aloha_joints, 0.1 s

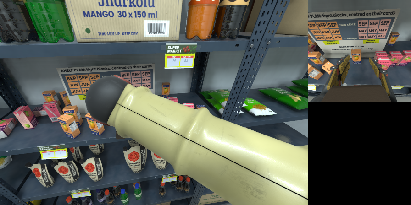R joints -44 -29 20 98 -44 52 57, 485 224 135, 83 3 -56, 4 -100 0, 68. Torso joints 37. Base. Head -10 32. Camera 60 176 400, 83 -15 -53, -17 -98 0
[-0.763, -0.506, 0.345, 1.714, -0.771, 0.910, 0.994, 0.52, 0.037, 0.000, 0.000, 0.000, -0.174, 0.559]

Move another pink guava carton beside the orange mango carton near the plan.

[-0.836, -0.433, 0.356, 1.646, -0.829, 0.905, 1.067, 0.52, 0.037, 0.000, 0.000, 0.000, -0.176, 0.561]
